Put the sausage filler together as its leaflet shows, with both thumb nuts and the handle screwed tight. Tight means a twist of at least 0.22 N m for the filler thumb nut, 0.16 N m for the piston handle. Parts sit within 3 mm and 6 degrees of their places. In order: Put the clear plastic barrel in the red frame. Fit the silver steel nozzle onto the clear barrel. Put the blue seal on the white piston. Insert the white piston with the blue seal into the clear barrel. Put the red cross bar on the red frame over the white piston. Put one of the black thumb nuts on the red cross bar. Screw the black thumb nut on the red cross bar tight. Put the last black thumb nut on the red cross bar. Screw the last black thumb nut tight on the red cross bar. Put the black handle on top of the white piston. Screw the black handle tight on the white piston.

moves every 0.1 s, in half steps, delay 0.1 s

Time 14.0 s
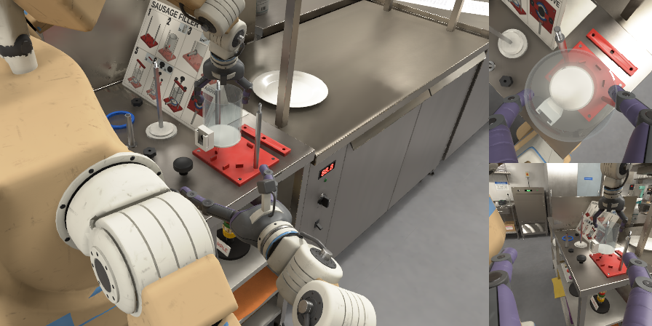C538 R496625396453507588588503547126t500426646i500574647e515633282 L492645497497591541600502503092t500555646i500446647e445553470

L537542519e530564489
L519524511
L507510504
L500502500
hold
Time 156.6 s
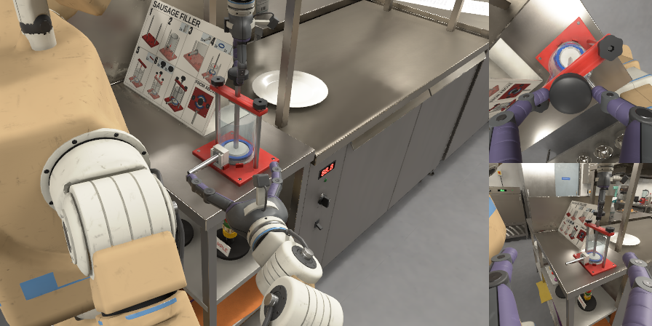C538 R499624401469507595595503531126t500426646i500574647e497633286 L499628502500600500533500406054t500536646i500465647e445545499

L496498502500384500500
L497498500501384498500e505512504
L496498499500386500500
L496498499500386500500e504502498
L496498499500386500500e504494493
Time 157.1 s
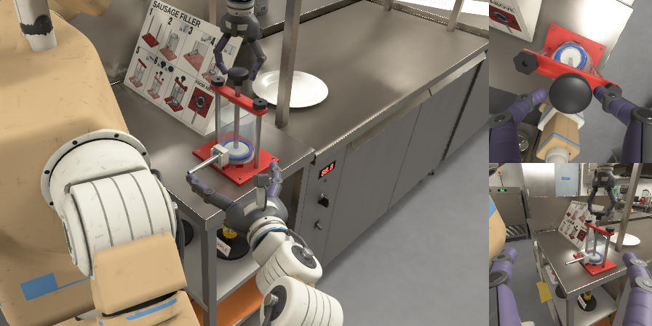C538 R499624401469507595595503531126t500426646i500574647e497633286 L499628502500600500596500474056t500536646i500464647e445548501

L497496497500384500500
L497498497500384500500e505504497
L497498500500382500500e504498495
L497498500500386500500
L496498499500386500500e504502498
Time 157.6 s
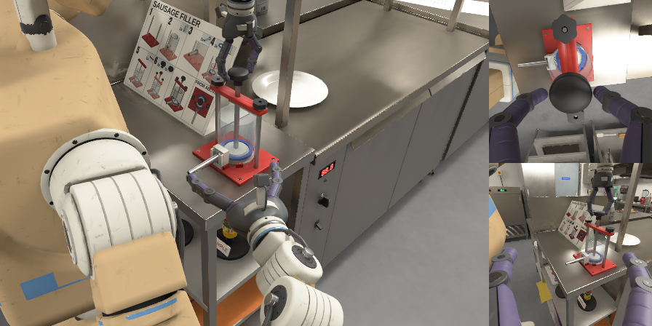C538 R499624401469507595595503531126t500426646i500574647e497633286 L499628502500600500561500579056t500536646i500464647e445548501

L496498499500386500500e504500495
L497498500500384500500e504500495
L498498499500384500500e504500495
L498498499500386500500e503502497
L497498500500386500500e503502497
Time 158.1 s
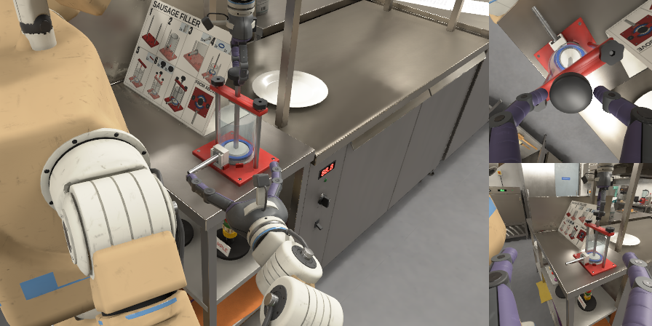C538 R499624401469507595595503531126t500426646i500574647e497633286 L500628502500600500470500595056t500536646i500464647e446547500

L497498500500382500500e500500497
L497496500501386498500
L496498499501384498500e503502500
L496498502498386499500e501500498
L497498500498386499500e504502498
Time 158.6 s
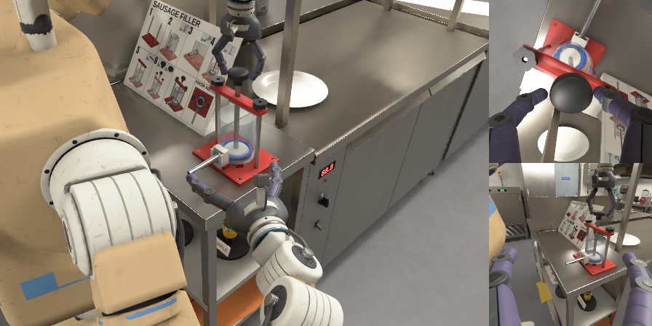C538 R499625401469507595595503531126t500426646i500574647e497633286 L500628502500600500400500509056t500536646i500464647e445547500

L497498500500382500500e504504498
L497498500500382500500e503504500
L496498499500392500500
L496498499500434500500
L496498502500476500500
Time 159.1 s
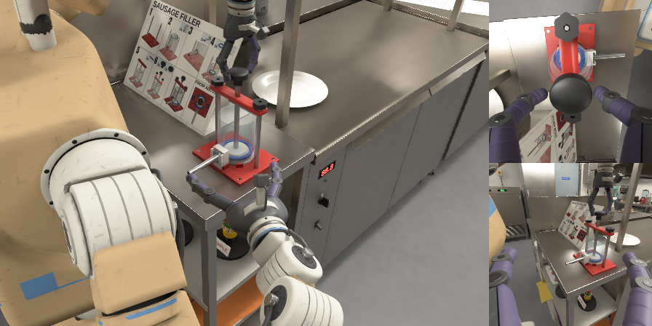C538 R499624401469507595595503531126t500426646i500574647e497633286 L500628502499600500432500427056t500536646i500464647e446548501

hold
hold
L496498499501504498500t500494500i500506500
L496498499501508498500t500499500i500502500
L496498499500516500500t500494500i500509499
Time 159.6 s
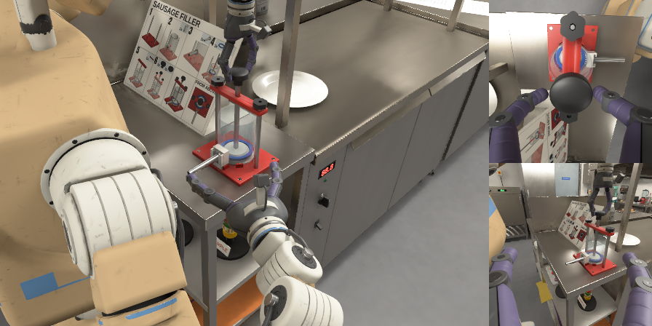C538 R499624401469507595595503531126t500426646i500574647e497633286 L499628502500600501434500425051t500534646i500466647e446549501

L498498499500530500500t500495500i500505500
L498498499500564500500i500501500
L497498500500598500500t500497499i500506499e500484487
L497498500500612500500t500492498i500514497
L497498497500616500500t500487496i500521494
